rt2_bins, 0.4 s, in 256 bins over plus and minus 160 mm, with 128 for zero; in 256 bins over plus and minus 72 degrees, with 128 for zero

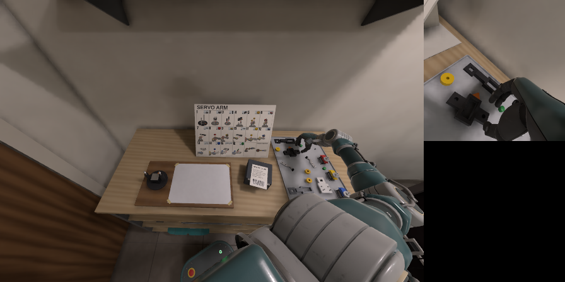R 303 -730 50, 0 -1 -100, 91 -42 0, 35, tips 15 22 124, 24 72 126, 6 72 125, -10 40 66, -21 39 59. Base. Head -29 50. Camera 118 -45 702, 56 -31 -77, -49 -87 0

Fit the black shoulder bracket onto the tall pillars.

0 126 129 108 129 129 128 164 128 128 128 128 128 128 128 128 128 128 128 128 128 128 128 128 128 128 128 128
